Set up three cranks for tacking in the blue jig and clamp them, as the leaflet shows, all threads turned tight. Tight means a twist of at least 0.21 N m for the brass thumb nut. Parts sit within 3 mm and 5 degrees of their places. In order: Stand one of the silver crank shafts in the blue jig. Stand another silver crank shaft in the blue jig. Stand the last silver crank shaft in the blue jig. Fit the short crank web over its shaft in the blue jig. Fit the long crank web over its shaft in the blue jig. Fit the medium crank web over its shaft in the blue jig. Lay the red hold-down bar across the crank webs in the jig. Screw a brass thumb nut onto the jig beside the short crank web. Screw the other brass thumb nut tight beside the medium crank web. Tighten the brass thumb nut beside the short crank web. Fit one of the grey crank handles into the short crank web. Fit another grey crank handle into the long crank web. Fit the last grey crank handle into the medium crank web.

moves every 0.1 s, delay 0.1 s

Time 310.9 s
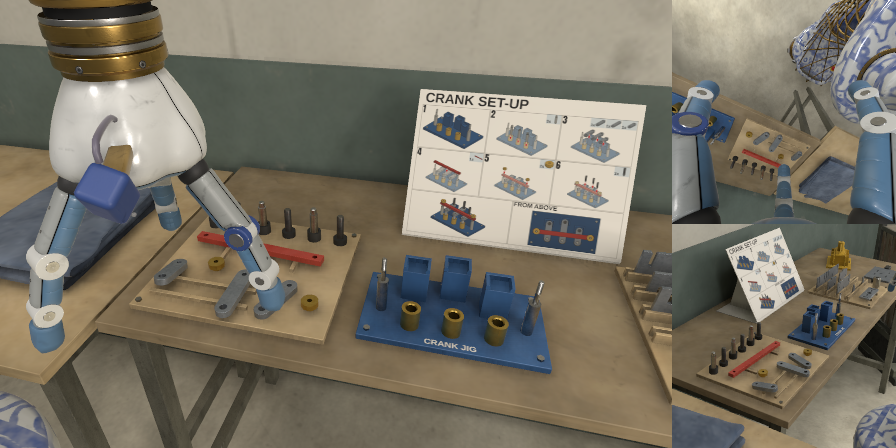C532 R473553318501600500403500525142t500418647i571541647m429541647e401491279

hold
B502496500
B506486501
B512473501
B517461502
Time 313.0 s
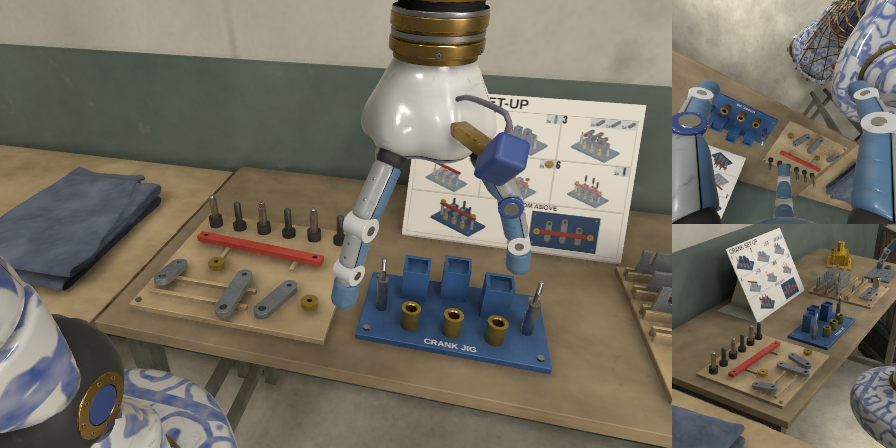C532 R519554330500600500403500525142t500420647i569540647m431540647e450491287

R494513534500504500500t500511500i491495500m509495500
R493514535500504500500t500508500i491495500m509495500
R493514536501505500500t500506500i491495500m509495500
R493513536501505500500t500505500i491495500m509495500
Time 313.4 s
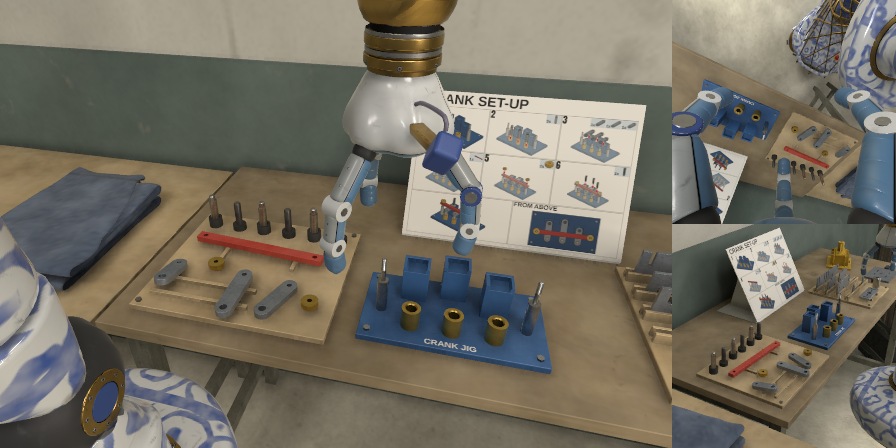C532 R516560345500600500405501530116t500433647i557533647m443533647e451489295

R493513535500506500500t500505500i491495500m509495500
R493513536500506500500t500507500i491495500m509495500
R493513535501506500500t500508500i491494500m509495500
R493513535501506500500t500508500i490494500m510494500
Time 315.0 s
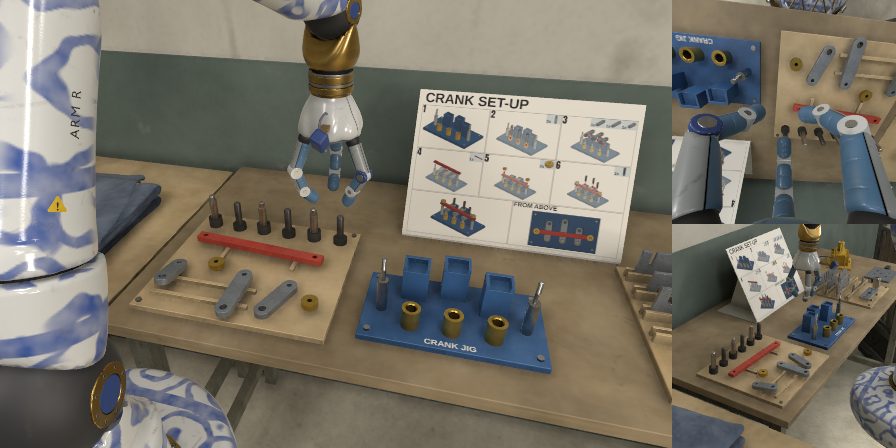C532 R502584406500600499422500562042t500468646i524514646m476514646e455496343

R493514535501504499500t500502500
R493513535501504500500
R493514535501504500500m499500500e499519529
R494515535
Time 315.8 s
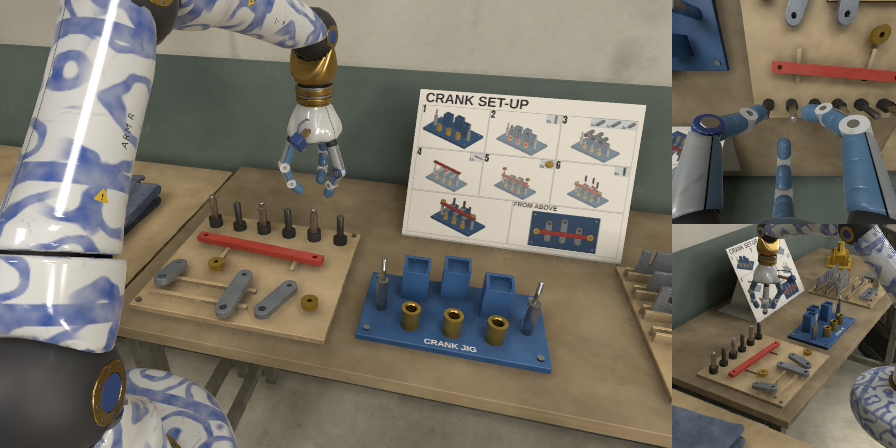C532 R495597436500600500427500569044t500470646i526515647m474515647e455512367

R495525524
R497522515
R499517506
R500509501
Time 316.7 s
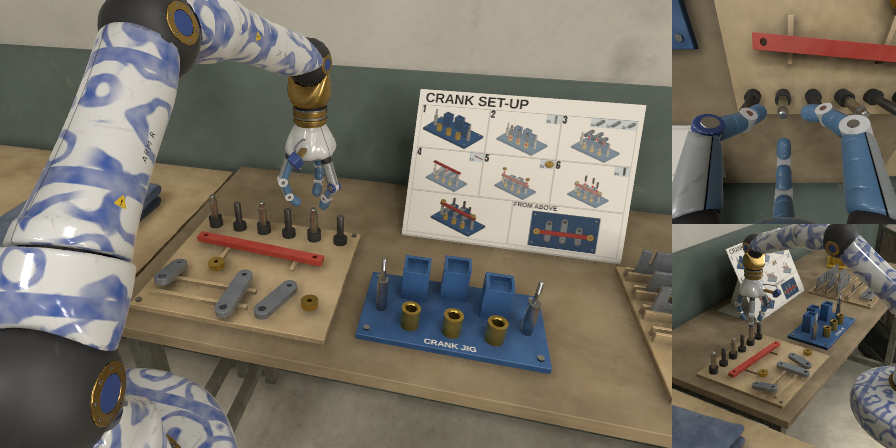C532 R493609445500600500427500569044t500470646i526515647m474515647e457523376

R501507500t500508500i492495500m508496500
R502514500499500499500t500512500i489493500m511494500
R502518500t500512500i489493500m511494500
R500517500t500510500i494497499m505497499
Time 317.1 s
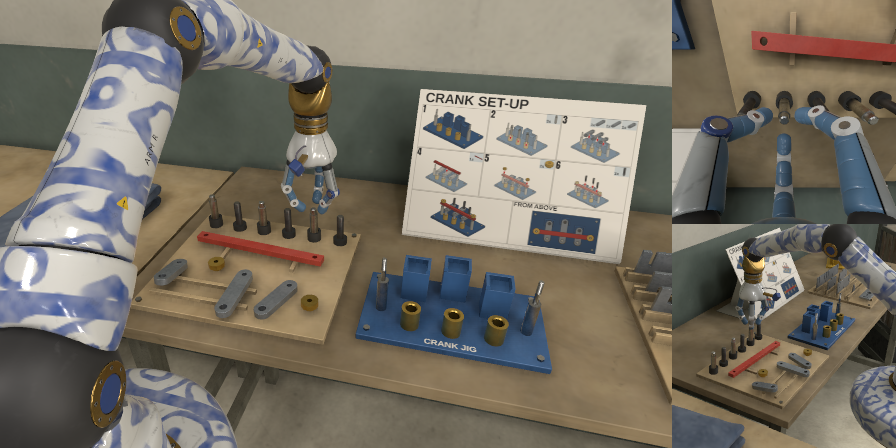C532 R493613445501600499427501569025t500479647i518510647m482510647e457524377

R500514500t500505500i495498499m505497499
R500510500t500501499i496498498m504498498
R500505500t500504497i491495496m509495496
Rt500509495i486492493m513492493
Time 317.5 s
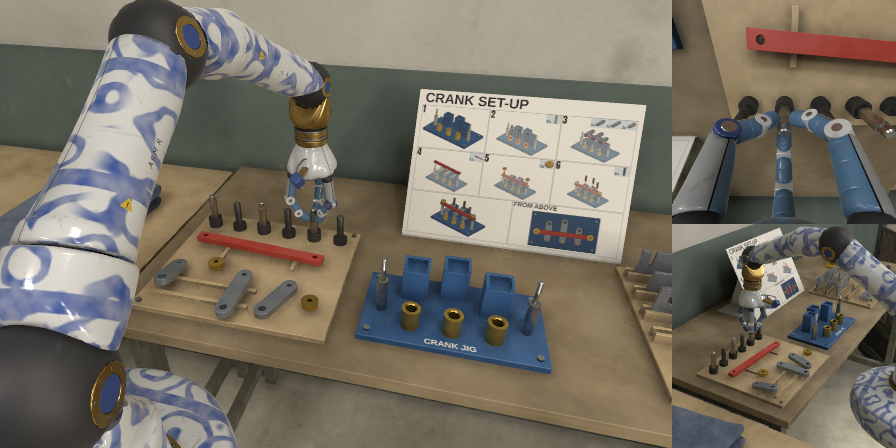C532 R493618445501600499427501569013t500485646i512507646m487507646e457526378

Rt500512494i484491491m515491491
hold
hold
R500491500m515492492
R500482500
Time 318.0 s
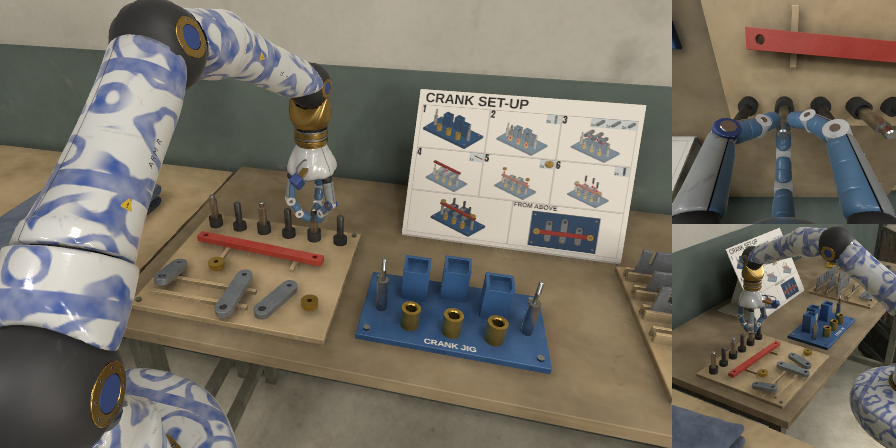C532 R493618445501600500427501569010t500486645i511506646m488506646e457526378

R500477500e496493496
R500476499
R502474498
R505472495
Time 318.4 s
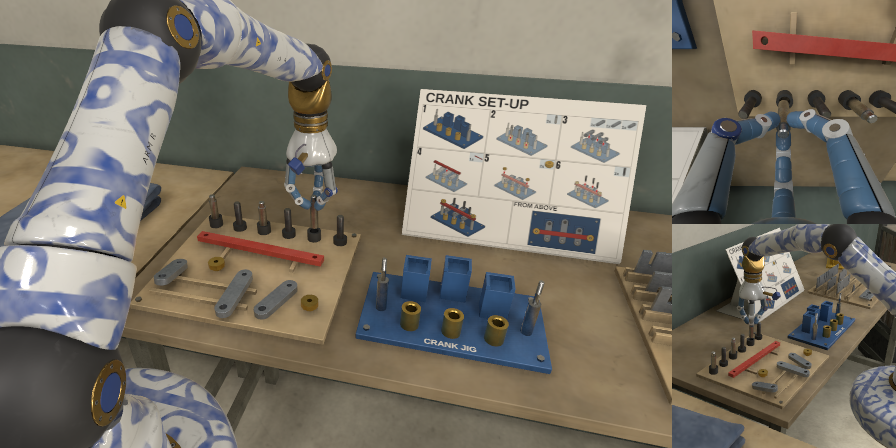C532 R493610445501600500427501569010t500486645i511506646m488506646e456523376

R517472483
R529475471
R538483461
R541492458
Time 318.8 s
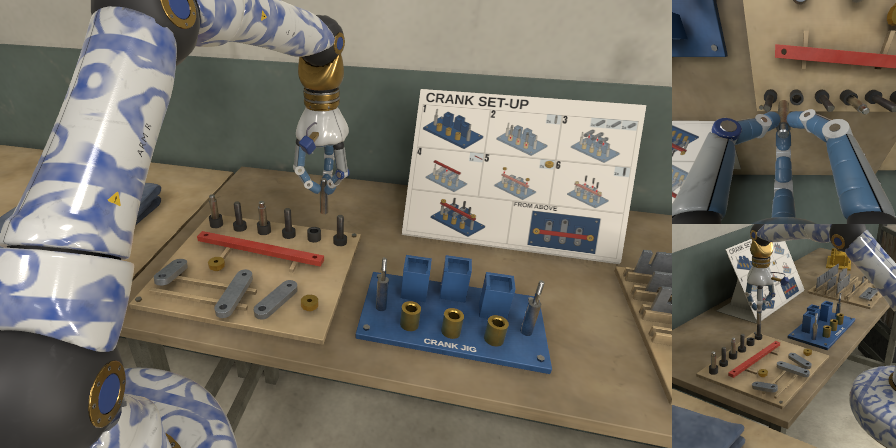C532 R500598439501600500427501569010t500486645i511506646m488506646e459517371

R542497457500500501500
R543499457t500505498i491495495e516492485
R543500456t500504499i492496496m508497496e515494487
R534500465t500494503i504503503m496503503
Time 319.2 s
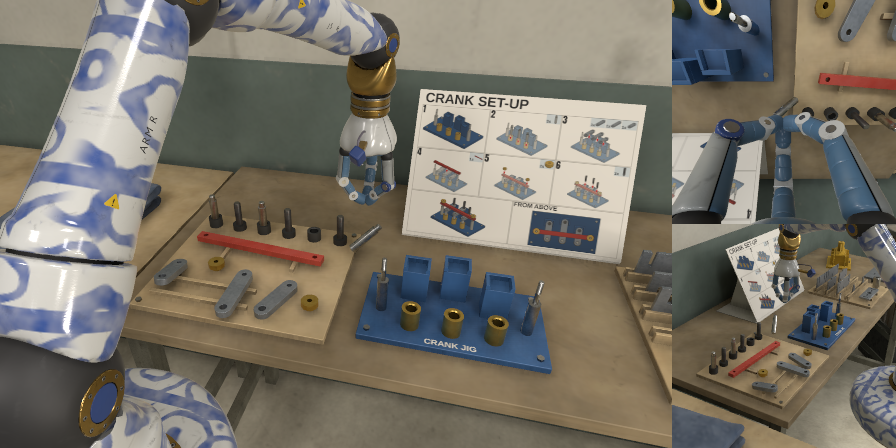C532 R519596421500600500427500569000t500492643i506503643m494503643e466511363

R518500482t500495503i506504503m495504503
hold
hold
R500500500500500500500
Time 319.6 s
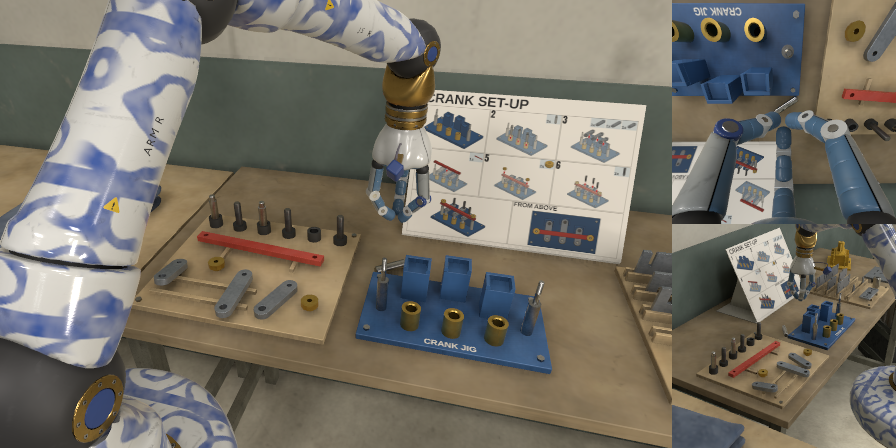C532 R529596412500600500427500569008t500487646i510506646m490506646e470510360

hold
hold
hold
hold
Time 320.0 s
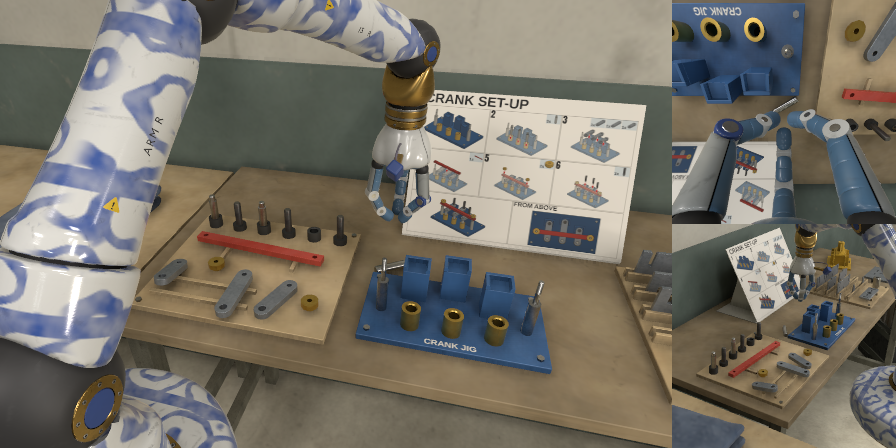C532 R529596412500600500427500569010t500487646i511506646m489506646e470510360

Rt500498501i501501501m498501501
Rt500485505i513508505m486508505
Rt500463507i533520507m466520507
Rt500448502i546527502m453527502
Rt500451496i545526496m455526496
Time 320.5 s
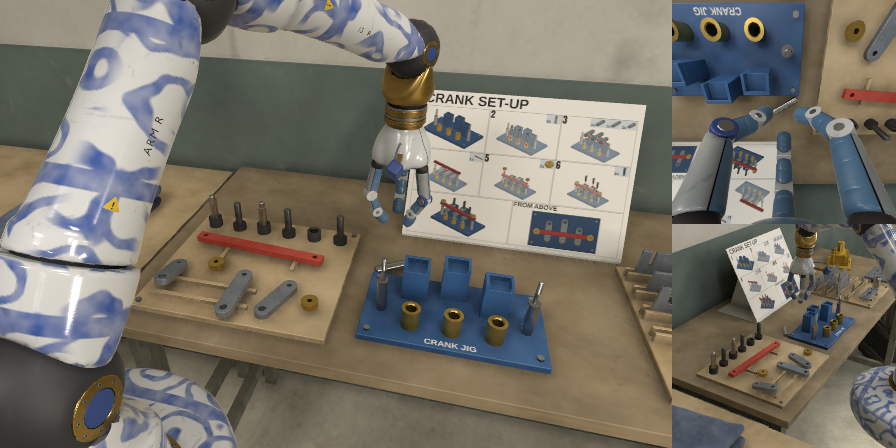C532 R529596412500600500427500569042t500470652i524514652m475514652e470510360

Rt500469494i531517493m470517493
Rt500484495
hold
Rt500496499
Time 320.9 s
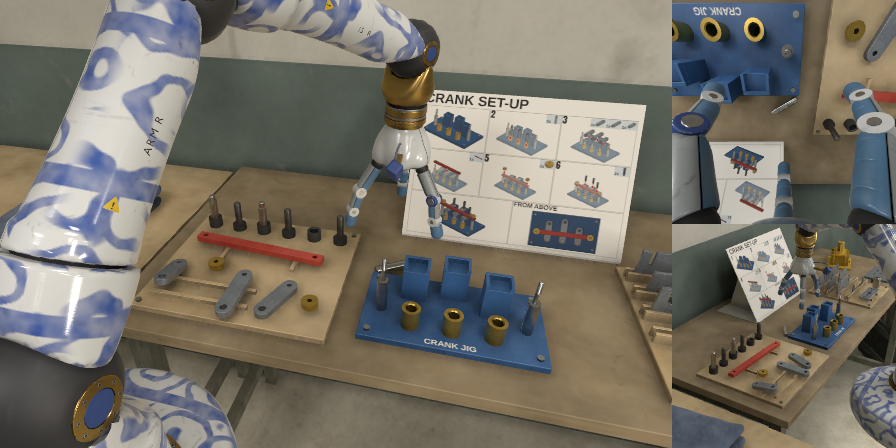C532 R529596412500600500427500569142t500421648i569539648m431540648e470510360

hold
R501499503500503500500t500511500i496498500m504498500
R501499509500509500500t500513500i491495500m509495500
R502500515500514500500t500511500i490495500m510494500
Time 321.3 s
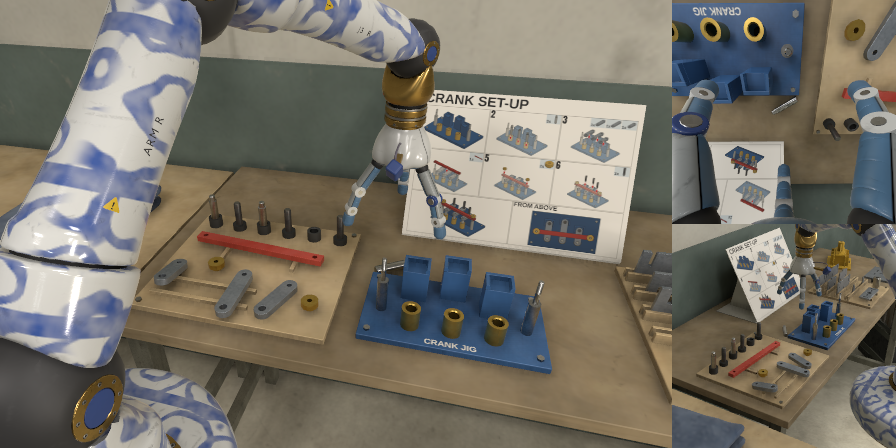C532 R529596412500600500428500570142t500420647i570540647m430540647e470510361

R503500518500517500500t500507499i491495499m509495499
R503500518500518500500t500506499i491495499m509495499
R503500518500517499500t500505500i491495500m510494500
R502500518500516499500t500505500i490494500m511494500
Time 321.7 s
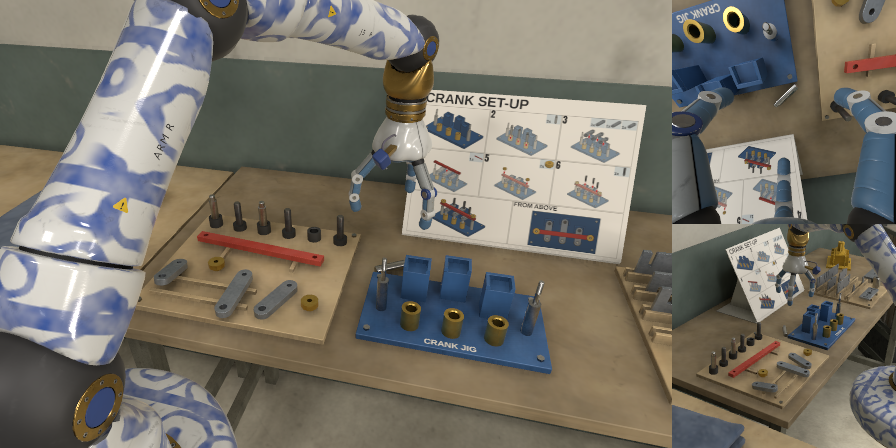C532 R530596419500600500447500585115t500434647i557533647m443533646e471515366

R502500517500516500500t500507500i489494500m511494500
R502500512500512500500t500508500i490494500m511494500
R502500506501506500500t500508500i490494499m511494498
Rt500508500i490494495m510494494
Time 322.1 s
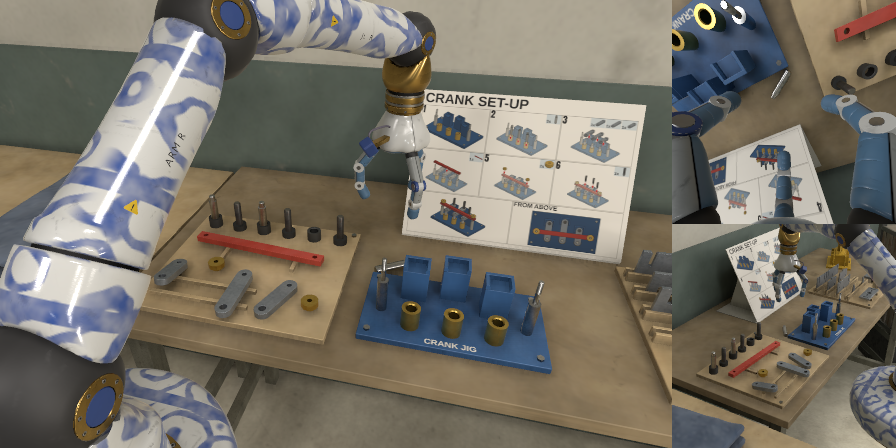C532 R530596426500600499467501594091t500442647i544526647m456525646e473521370

Rt500508500i490494491m510494490
Rt500508500i489494488m511494489
Rt500511495i490494491m510494492
Rt500512491i492495495m505497496
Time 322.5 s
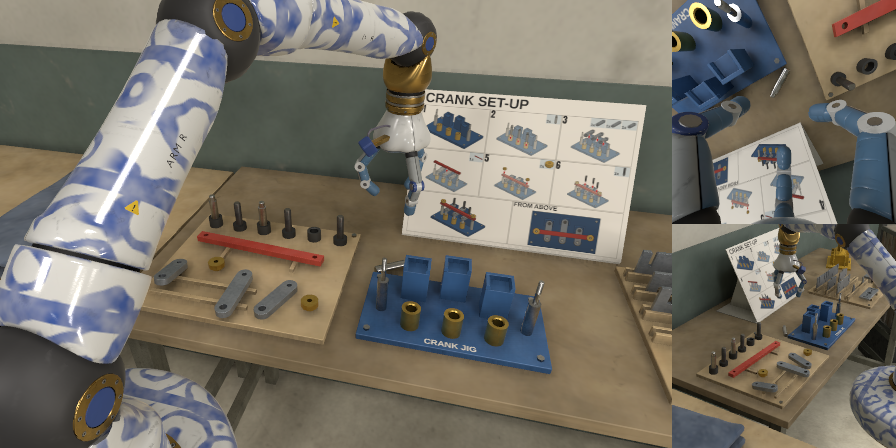C532 R530596427500600500468500595063t500452647i531518638m470517637e473521370

Rt500512488i497498498
Rt500512490i497498499m502498499
Rt500509495
Rt500503501i498499499m502499499
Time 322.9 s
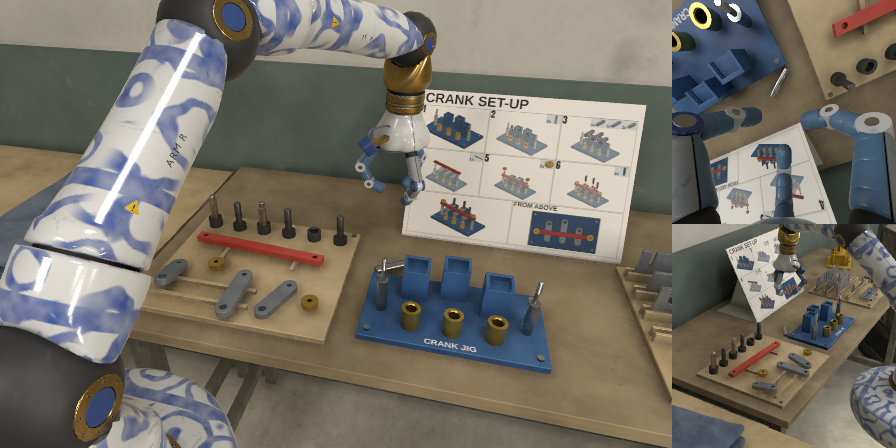C532 R530596427500600500468500595043t500468634i524514633m475514633e473521370

Rt500497503i494497497m506497497
Rt500495501i499500500m501500500
Rt500501497i501501501
Rt500503497
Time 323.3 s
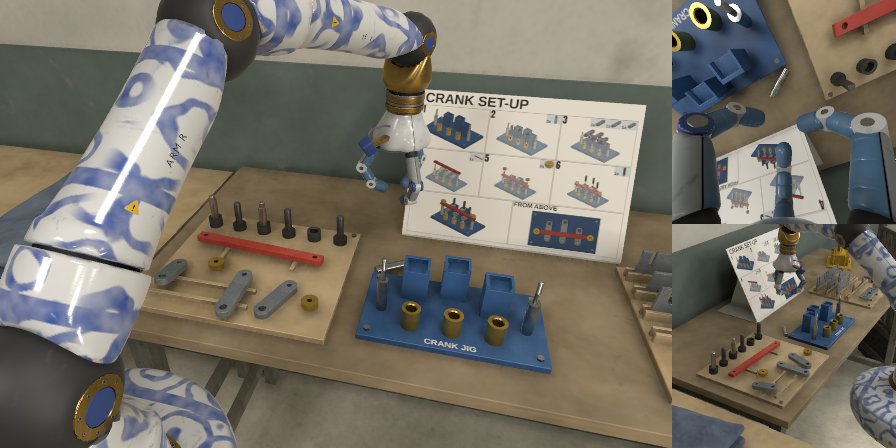C532 R530596427500600500468500595036t500469635i520512631m480512631e473521370

Rt500504498
Rt500504500
hold
hold
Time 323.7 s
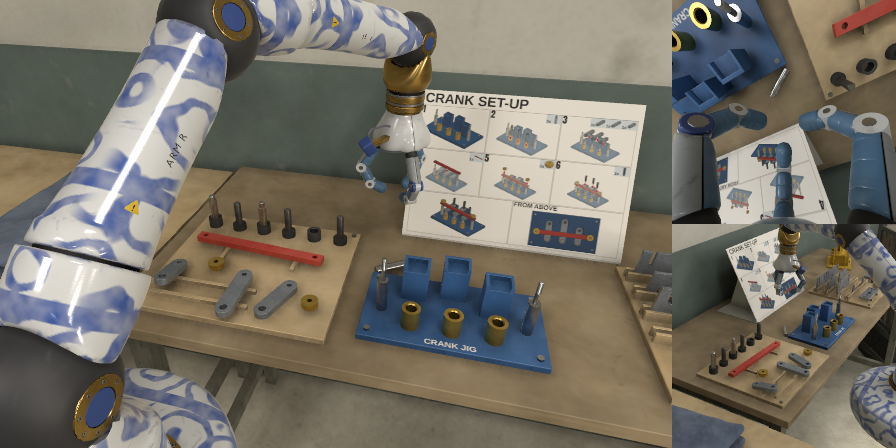C532 R530596427500600500468500595036t500473632i522513632m478513632e473521370

hold
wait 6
R500511500
R500525500
R500541500
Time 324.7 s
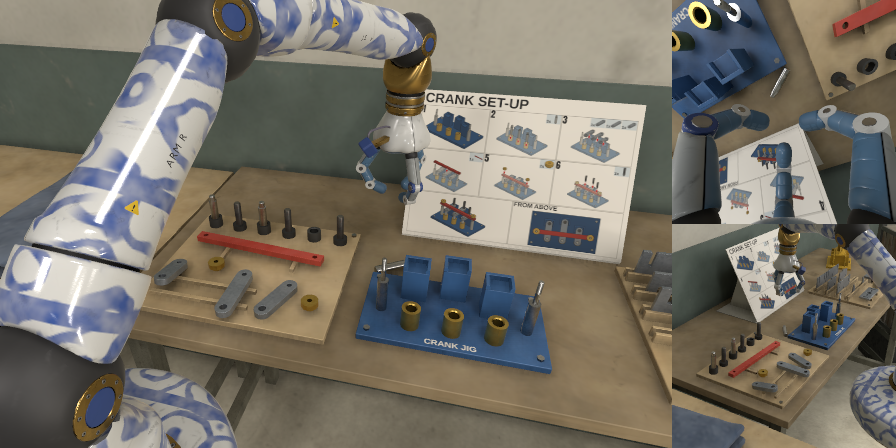C532 R530598427500600500468500595035t500474633i522513632m478513632e473521370

R500551500
R500551500e501519513
R500544499e501518512
R500532500500500499500e502513508
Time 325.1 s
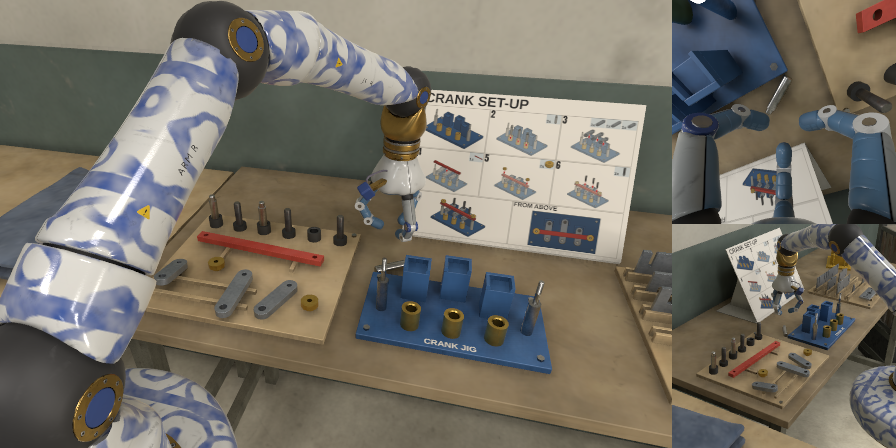C532 R531618427500600500468500595035t500474633i522513632m478513632e474528375

R500521500
R500510500
hold
hold
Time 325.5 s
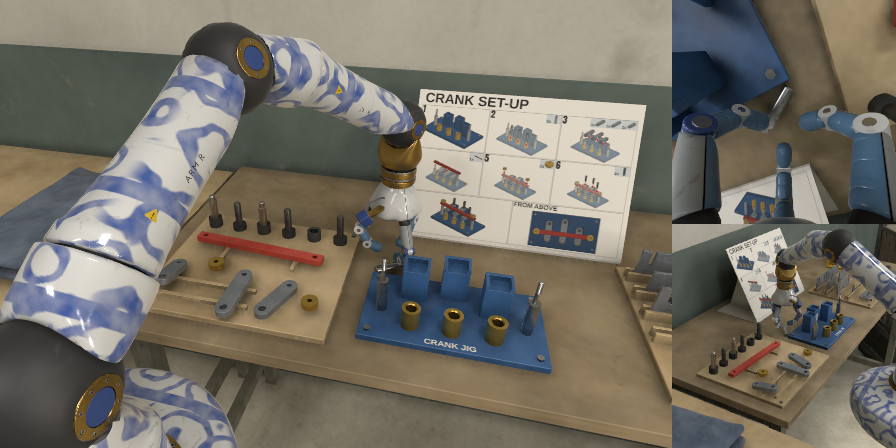C532 R531628427500600500468500595035t500474633i522513632m478513632e475532377

hold
hold
R500502499
R500505498
R500506497
